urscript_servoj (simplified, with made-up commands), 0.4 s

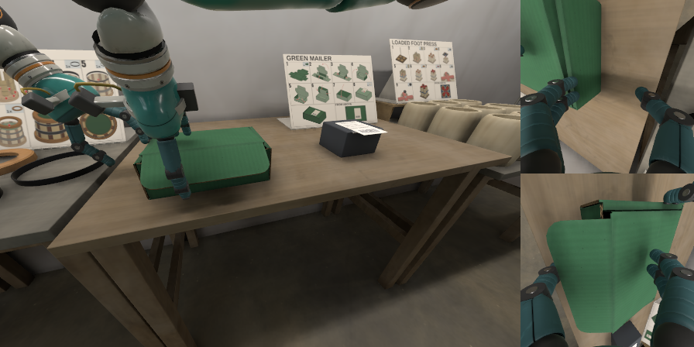R joints 99 29 -79 104 52 -88 96, 497 39 860, 49 -1 -87, 87 4 49, 120, tips 0 -71 145, 12 66 147, -12 66 147. L joints 86 55 -65 69 109 -69 -64, 605 168 847, 1 -48 -88, -1 88 -48, 80, tips 0 49 146, 12 -48 146, -12 -48 147. Torso joints 434. Base. Head -15 31. Camera 189 -23 993, 83 -22 -52, -26 -97 0
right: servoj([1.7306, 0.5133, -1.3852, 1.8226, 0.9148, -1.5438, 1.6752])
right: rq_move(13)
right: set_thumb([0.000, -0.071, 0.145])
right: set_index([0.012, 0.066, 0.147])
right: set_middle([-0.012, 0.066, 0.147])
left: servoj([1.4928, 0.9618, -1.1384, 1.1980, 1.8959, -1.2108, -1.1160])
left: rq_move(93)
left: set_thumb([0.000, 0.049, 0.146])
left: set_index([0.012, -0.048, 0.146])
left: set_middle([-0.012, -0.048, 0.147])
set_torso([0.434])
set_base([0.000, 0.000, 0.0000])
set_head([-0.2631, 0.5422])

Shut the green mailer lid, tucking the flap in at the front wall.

right: servoj([1.7734, 0.5224, -1.3444, 1.6925, 1.0343, -1.4992, 1.5383])
right: rq_move(42)
right: set_thumb([0.000, -0.065, 0.146])
left: servoj([1.4966, 0.9512, -1.1519, 1.1891, 1.8822, -1.2173, -1.1103])
left: rq_move(124)
left: set_index([0.012, -0.045, 0.147])
left: set_middle([-0.012, -0.042, 0.147])
set_base([0.000, 0.000, 0.0001])
set_head([-0.2607, 0.5416])
